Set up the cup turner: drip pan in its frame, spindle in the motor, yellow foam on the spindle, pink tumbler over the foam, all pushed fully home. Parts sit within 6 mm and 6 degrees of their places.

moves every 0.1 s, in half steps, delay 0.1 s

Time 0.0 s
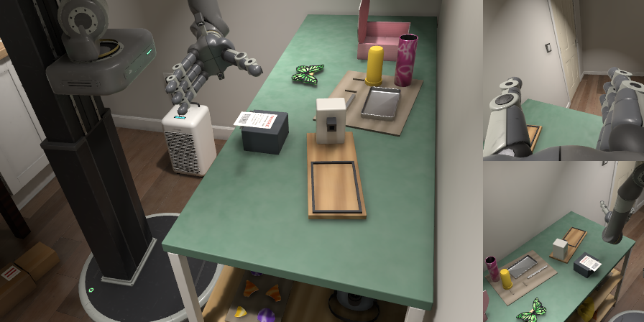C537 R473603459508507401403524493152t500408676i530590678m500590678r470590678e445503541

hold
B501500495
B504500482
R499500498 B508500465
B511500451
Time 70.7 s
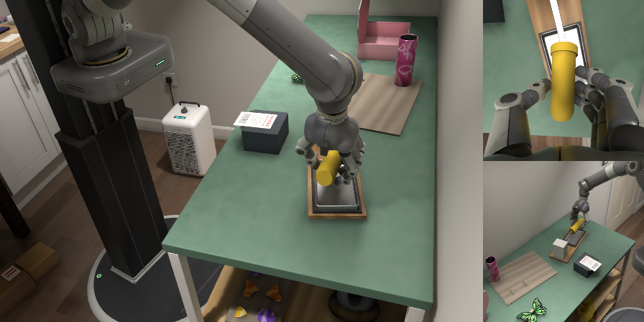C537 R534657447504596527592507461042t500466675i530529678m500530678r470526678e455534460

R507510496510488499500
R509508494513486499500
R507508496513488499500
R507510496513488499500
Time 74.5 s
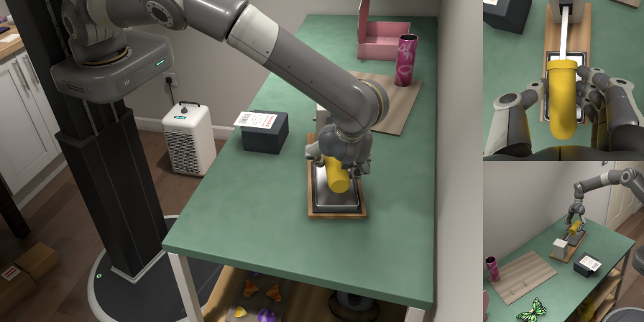C537 R539661456497586551599510489046t500463676i530532679m500532678r470528679e461554455

hold
hold
hold
hold
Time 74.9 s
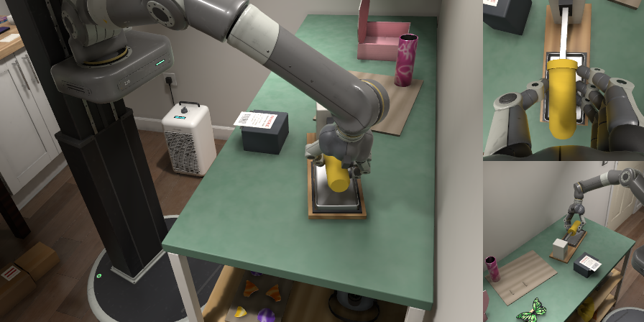C537 R539661456497586551599510489046t500463676i530532679m500532678r470528679e461554455

R499500499
R499502493
R499502484
R497502477
R497500477
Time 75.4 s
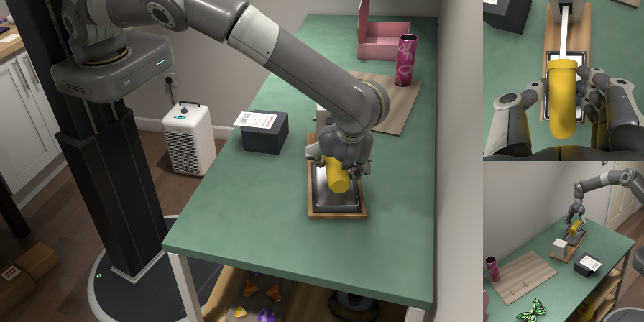C537 R539661455497586551599510489046t500463676i530532679m500532678r470528679e461555454

R497500477
R499500482500498500500
R497500480
R497500480
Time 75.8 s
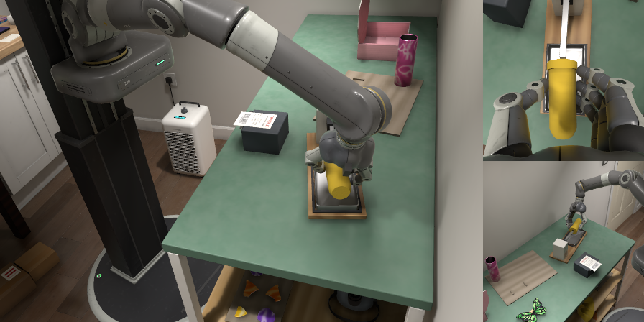C537 R538661450497586551599510489046t500462676i530532679m500532678r470528679e461557453

R496498479499502499500
R493496482496506501500
R492492486490510501500
R489488494483516503500
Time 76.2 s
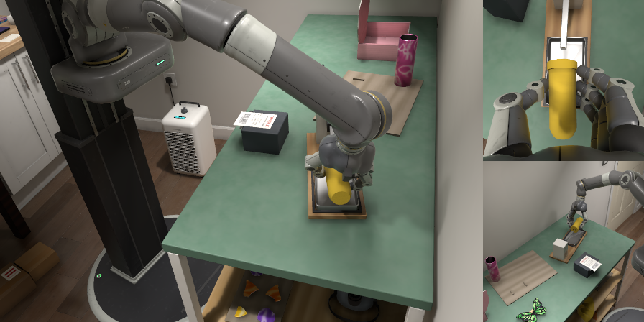C537 R537661445497586550599510487046t500462676i530532679m500532678r470528679e461558453

R484482501479520504500
R482478504477522503500
R482482504477522503500
R486486503480518503500
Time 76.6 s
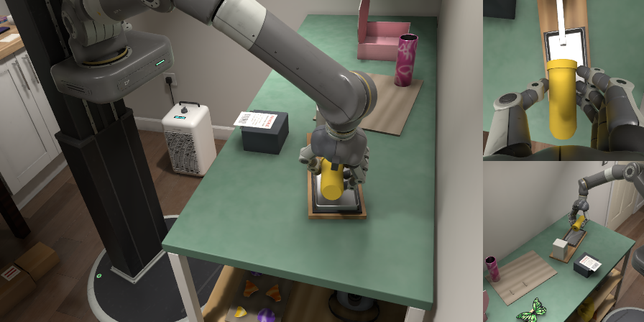C537 R534658444502593537596509472046t500462676i530532679m500532678r470528679e457543455

R491490503486512503500
R496494501493506501500
hold
hold
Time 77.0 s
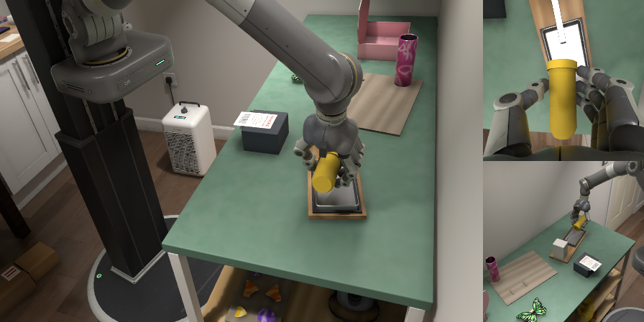C537 R532656445504596527592507461046t500462676i530532679m500532678r470528679e455533460

hold
R503504511501504499500
R507508524503510500500
R508508528503512500500
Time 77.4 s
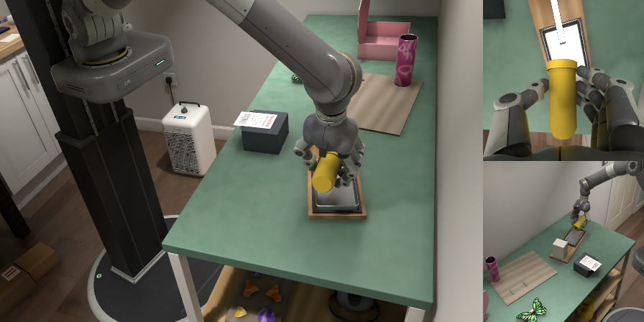C537 R532656446505596527592507460046t500462676i530532679m500532678r470528679e455533460

R508508526501510499500
R504504516501506499500
R500500506
hold
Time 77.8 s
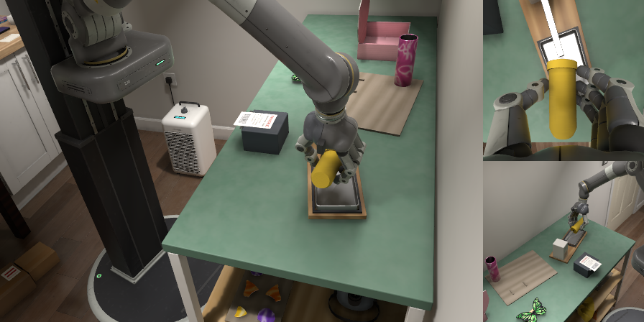C537 R534658451507596528588507454046t500462676i530532679m500532678r470528679e456533461

hold
hold
R500500503
R500498506
R501496510499500501500
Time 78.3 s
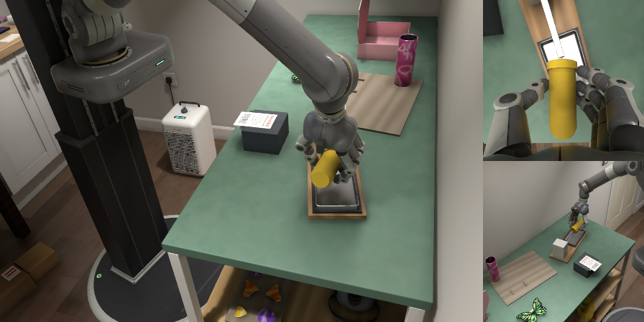C537 R534658451507596528588507454046t500462676i530532679m500532678r470528679e455532461

R500496511
R500498511
R501500507500502500500
R503502503
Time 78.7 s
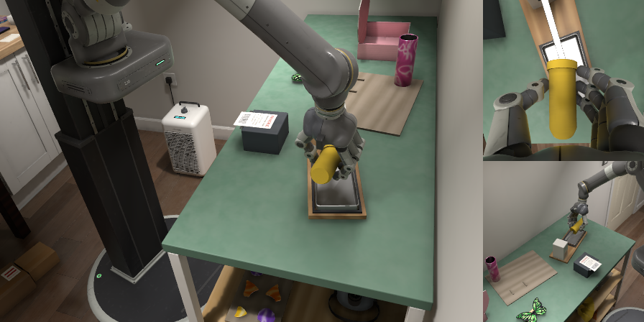C537 R534657453507596528588507454046t500462676i530532679m500532678r470528679e456531463

R504504501
R506506500
R507506499501498501500
R506506497506494500500
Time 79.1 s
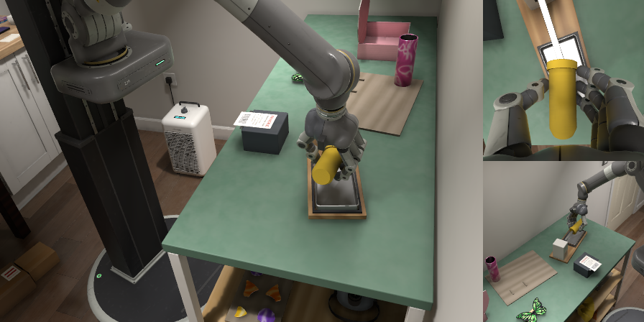C537 R535658454506596528588508453046t500462676i530532679m500532678r470528679e457532463

R506506497511490497500
R506506497513486496500
R507508496514486497500
R509508497516484499500
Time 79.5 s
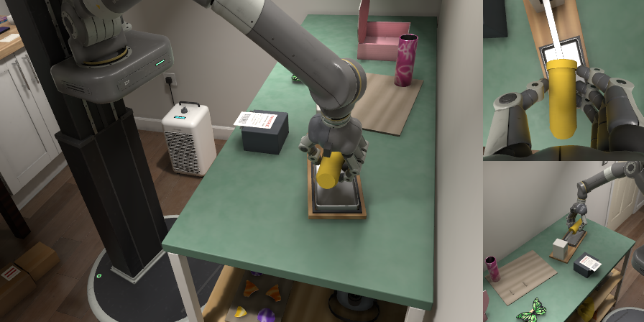C537 R536659453505593536592510462046t500462676i530531679m500532678r470528679e457537459

R509508497517482497500
R507508499517482497500
R507506501514484497500
R507502504510488499500
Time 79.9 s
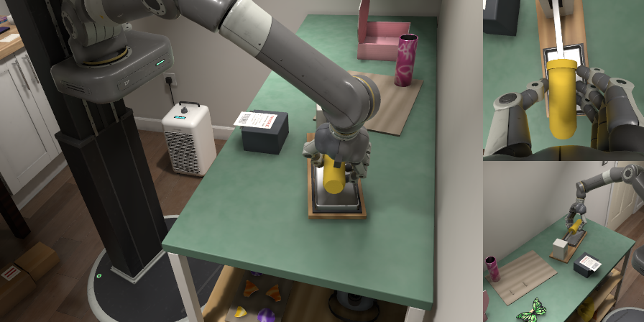C537 R538660453501588548596512476046t500462676i530531679m500532678r470528679e459548455

R506500509507490499500
R503498511
R501498510500498500500
R501496510
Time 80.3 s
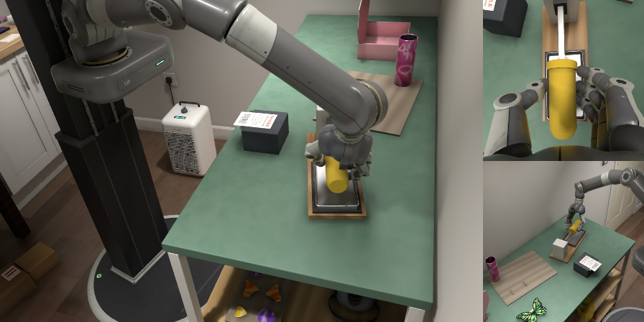C537 R539660455499586552598512482046t500462676i530531679m500532678r470528679e461553454

R500498511
R500498511
R501498513
R501498513
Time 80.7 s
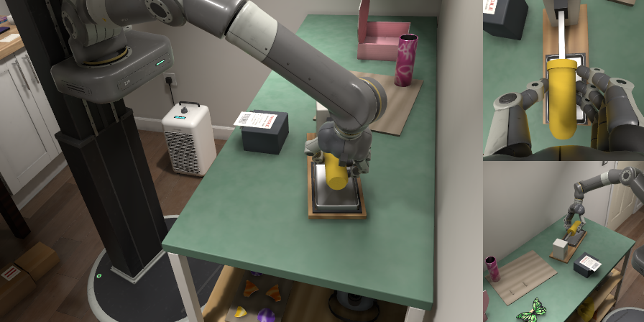C537 R539660457498586551598512483046t500462676i530531679m500532678r470528679e461552455

R500498511
R501500510
R501500510
R501500513
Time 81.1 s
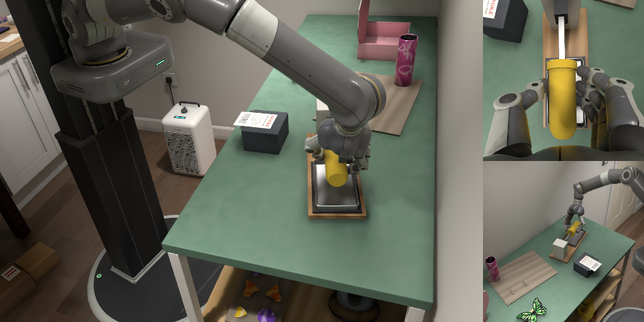C537 R539660460498586551598512482046t500462676i530531679m500532678r470528679e461551456

R501498513
R500498511
R501500510
R501500510
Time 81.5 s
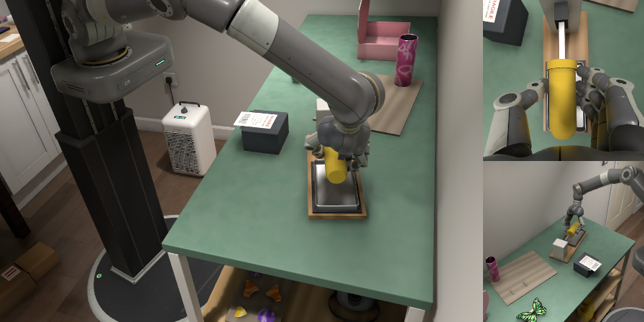C537 R539660462498586551598512483046t500462676i530531679m500532678r470528679e461550456

R501498510
R501498510
R500500511
R501500513
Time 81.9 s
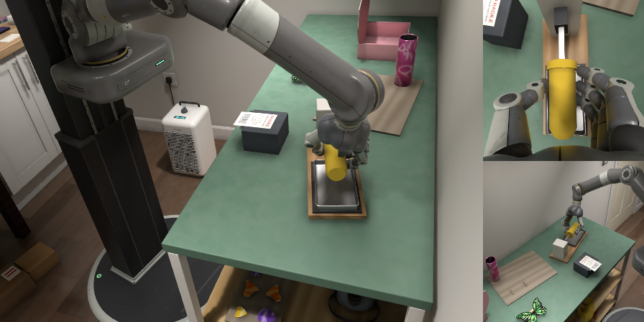C537 R540660465498586551598512482046t500462676i530531679m500532678r470528679e461549457

R501500513
R501500510
R501500510
R500498508
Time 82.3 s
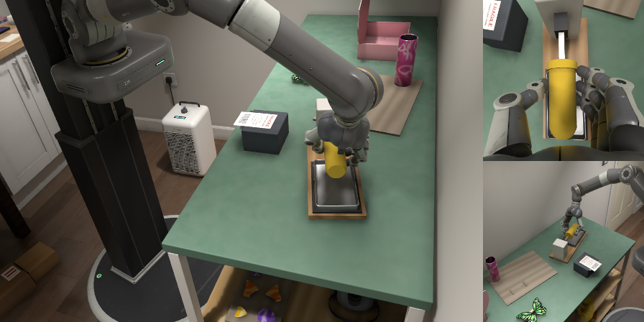C537 R540660467498586551598512482046t500462676i530531679m500532678r470528679e462548458

R500498508
hold
hold
R500500500500500500500
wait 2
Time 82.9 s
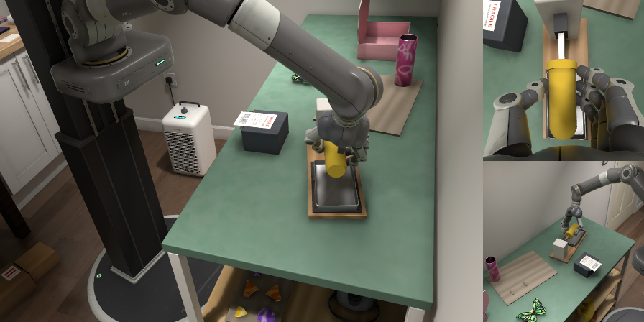C537 R540660467499586551598512482046t500462676i530531679m500532678r470528679e462547458

hold
R500500500
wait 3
Ri500496499m500498499r500497499
Rt500502500i500499500m500499500r500499500
Rt500499500i500501500m500501500r500501500
Rt500498500i500502500m500502500r500502500
Rt500497500i500503500m500503500r500503500
Rt500496500i500504500m500504500r500504500
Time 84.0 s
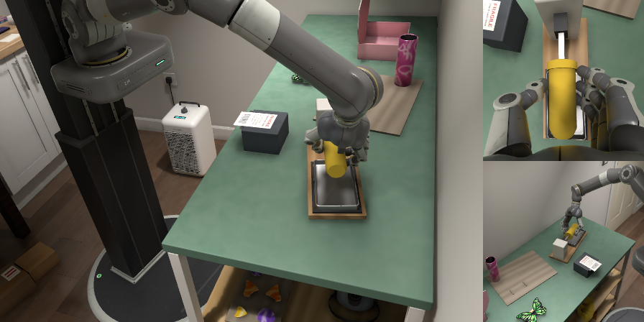C537 R540660467498586551598512482049t500461676i530533679m500533678r470529679e462548458

Rt500490500i500512500m500511500r500516500
Rt500492500r500514500
Rt500496499i500508499r500510499
Ri500503499
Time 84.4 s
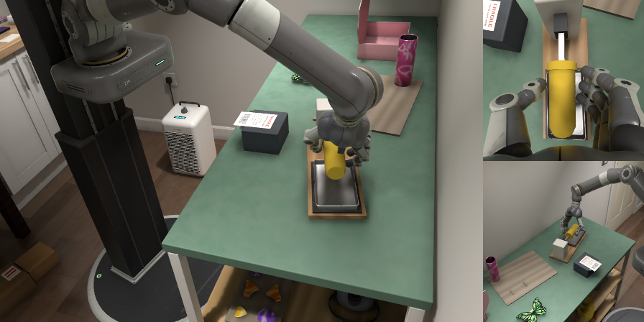C537 R540660467499586551598512482064t500454676i530542679m500542678r470541679e462548458

hold
hold
R500484494t500497500i500503500m500503500r500503500
R500468486
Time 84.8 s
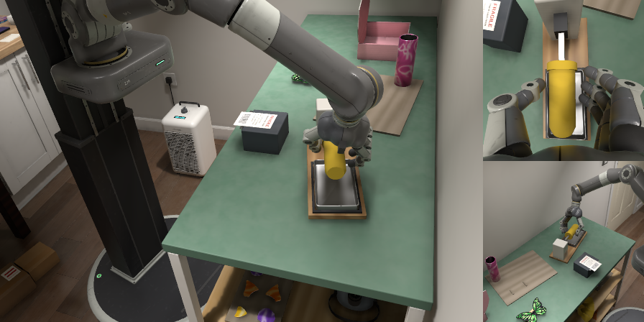C537 R540659467498586551598512482068t500453675i530545678m500544678r470544678e462548458

R502458479r500503500
R503454480503500500500
R517452500506506497500m500501500
R532452527507516493500
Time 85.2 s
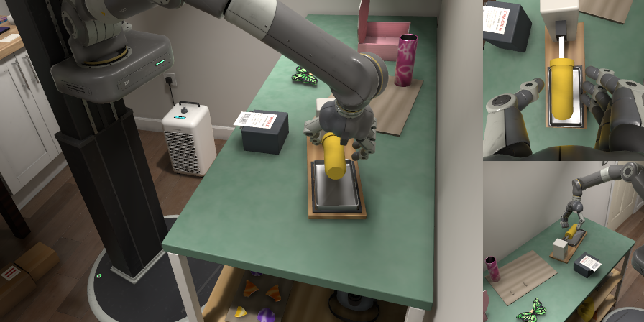C537 R541650463499585552598512482073t500451675i530547678m500547678r470547678e460544458

R545460554507520490500
R552470575509522489500
R556480585510522490500
R553484588510520490500
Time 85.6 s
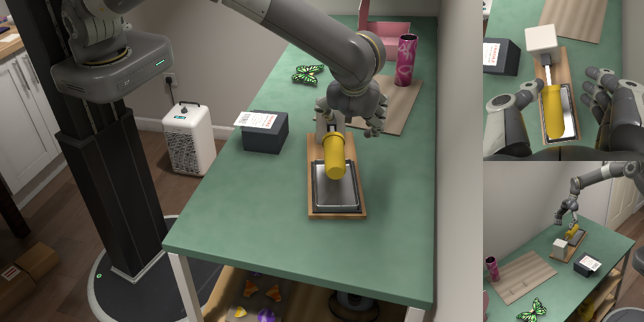C537 R552642477514582556594507467073t500451675i530547678m500547678r470547678e459539460

R550486588507518490500
R549488590507516490500
R549492592509516492500
R550492591507516493500
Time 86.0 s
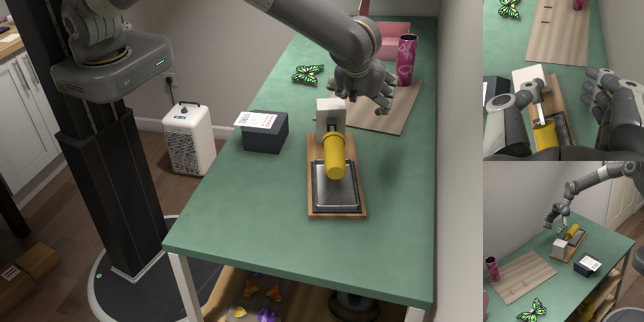C537 R563639496526577558590503456073t500451675i530547678m500547678r470547678e461535464

R549492592506516492500
R546494592507516490500
R546496592507516490500
R546498592506516492500
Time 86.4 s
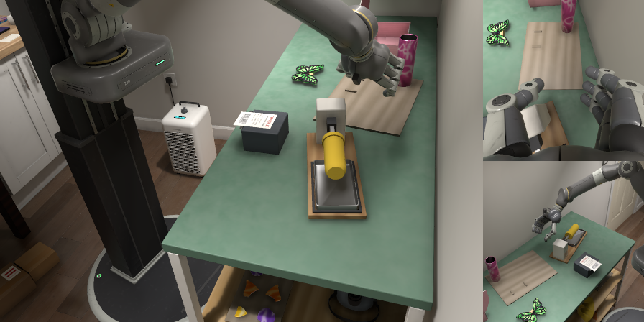C537 R574638516537572559584501446073t500451675i530547678m500547678r470547678e465535470

R546500595506516492500
R544502597506516492500
R543504595507516490500
R544506594507518490500
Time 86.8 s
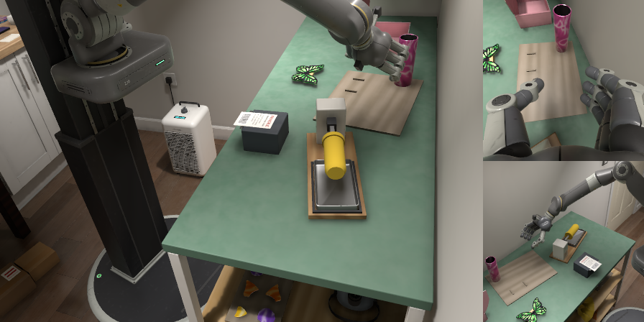C537 R584637537547567557577500436073t500451675i530547678m500547678r470547678e470537477

R544512594507518490500
R544514597507518490500
R544522594507520490500
R543528590509522489500
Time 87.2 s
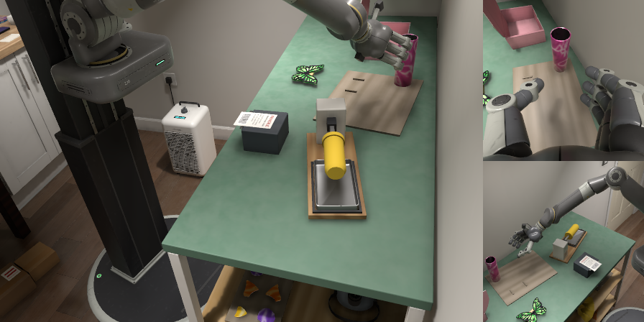C537 R595640558558561554568499427073t500451675i530547678m500547678r470547678e478543484

R542538582509522489500
R539546571509522489500
R531548551509520489500
R521542530507516490500
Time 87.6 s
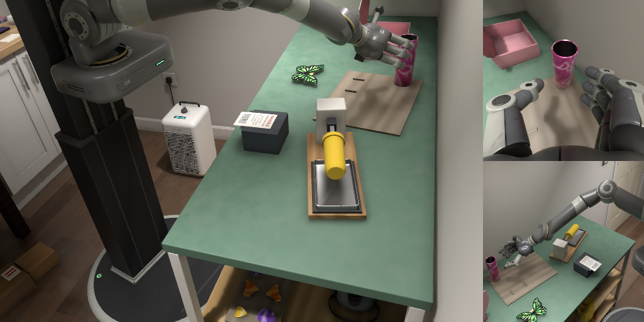C537 R604648575570553547556500417073t500451675i530547678m500547678r470547678e485560491

R510524510
hold
R500500500
hold
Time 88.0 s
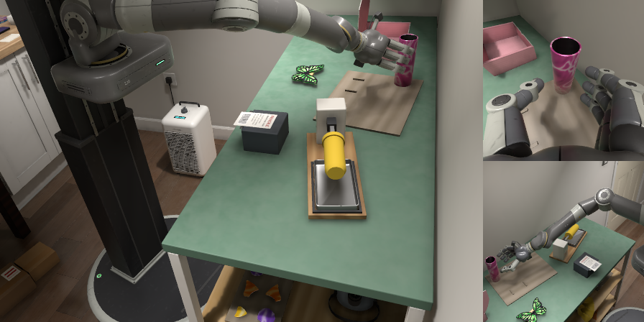C537 R606653577574550545552500414073t500451675i530547678m500547678r470547678e487572490

hold
hold
R513508507
R525518514
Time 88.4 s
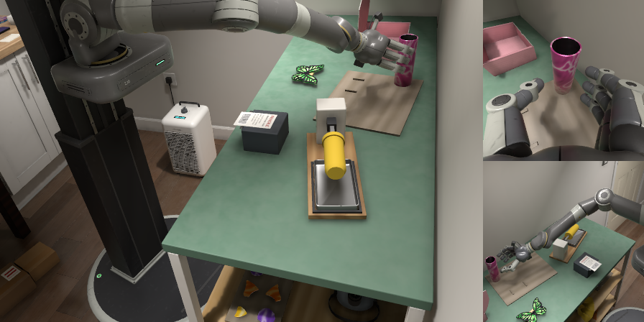C537 R606653577574550545552500414073t500451675i530547678m500547678r470547678e487573490

R532524519
R532522519
R532520519
R531520520
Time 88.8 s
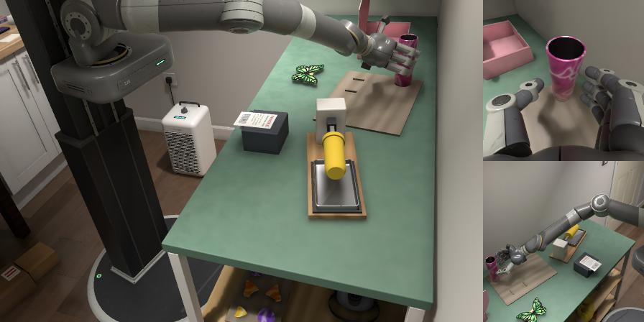C537 R613658582574550545552500415073t500451675i530547678m500547678r470547678e490577499

R525518517
R521512513
R511506506500502500500
hold
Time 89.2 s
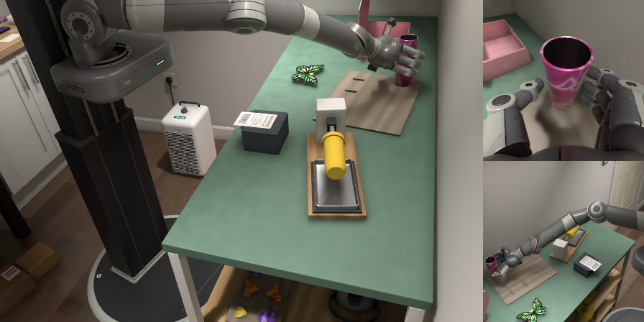C537 R619661585574550545552500414073t500451675i530547678m500547678r470547678e491581509

hold
hold
hold
Rt500504500i500496500m500496500r500496500
Rt500512500i500488500m500488500r500488500
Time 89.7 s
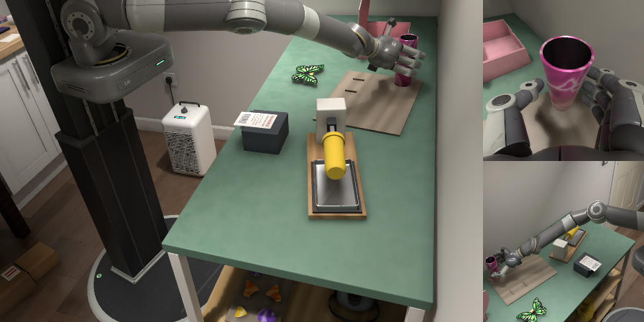C537 R619661585574550544551500414073t500451675i530547678m500547678r470547678e492582510

Ri500488500m500488500r500488500
Rt500512500i500488500m500489500r500489500
Rt500503500i500499500m500499500r500499500
Rt500509498i500498499m500495499r500497499
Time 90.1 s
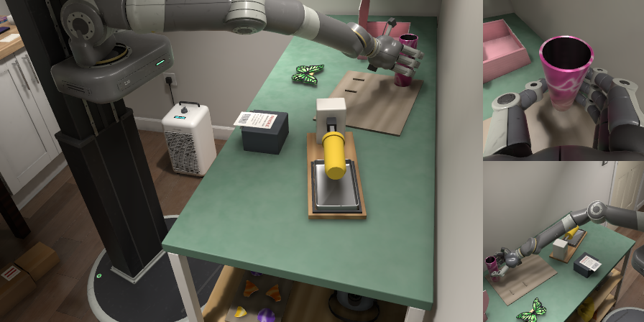C537 R619661585574550544551500414054t500461676i530535678m500538679r470536678e492582510

Rt500516495i500496498m500491497r500493498
Rt500517495i500494498m500490497r500492498
R500498500t500519495i500491498m500486497r500488498
R500484500t500518496
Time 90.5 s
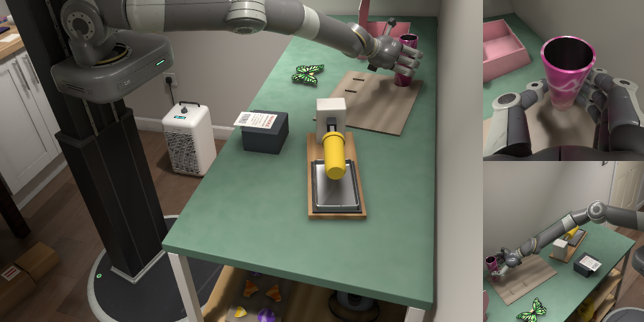C537 R619661585574550544551500414052t500463675i530534677m500538678r470536678e492582510

R500468494i500492499
R497454477494498503500r500490498
R492450457486498506500
R485452433477498505500t500517496i500495499r500491498
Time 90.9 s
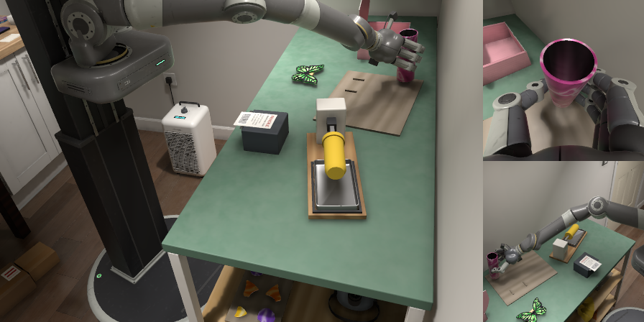C537 R618654582573552543552498415052t500463675i530532677m500538678r470535678e491574509

R480458411472496508500
R480462397469496511500t500516496i500496499r500492498
R477464397470498510500
R473470398472498508500m500487498
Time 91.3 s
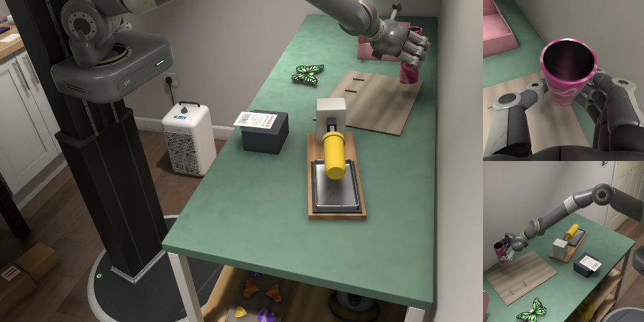C537 R614646563569564534555484418052t500463675i530532677m500538678r470535678e488551514

R468476396474498508500t500515497
R467478398477498508500
R466480399477498508500
R463482399477498508500
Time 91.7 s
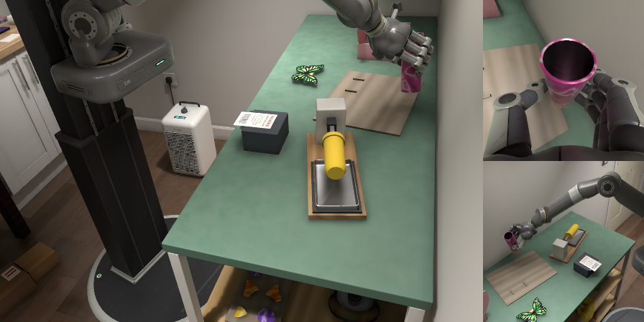C537 R607642540565572522557472423052t500463675i530532677m500538678r470535678e482537515

R460482399479498507500
R458484401479498507500
R458486401479498507500
R456486403479496507500
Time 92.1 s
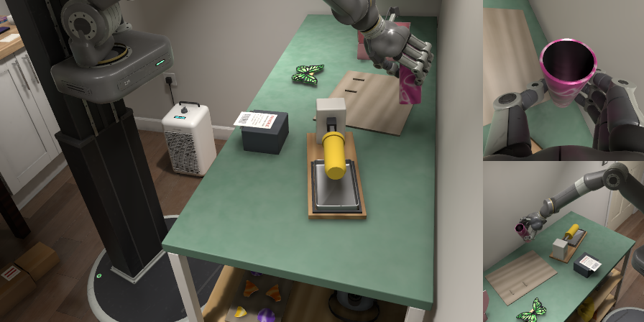C537 R598638518562578512560463429052t500463675i530532677m500538678r470534678e476527512

R453488403482496507500t500515497i500497500m500488498r500493499
R451488402482498507500
R450490406482498507500
R449492408480498505500t500514496
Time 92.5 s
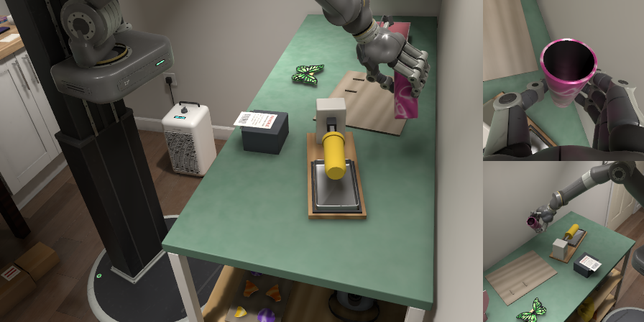C537 R588636497558581502563456436052t500463676i530532678m500538678r470535678e471520508

R447492409480498505500
R446492408482498507500t500513497r500493499
R443496410480498508500
R443498410479498507500
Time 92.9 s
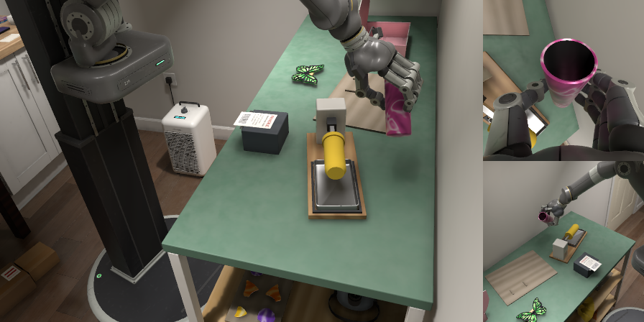C537 R576634476555583491566450444052t500463675i530533678m500538678r470535678e466515504

R441500415480498505500i500497499r500494499
R439502412480498505500t500512497
R437506413479498507500
R436508417479498507500
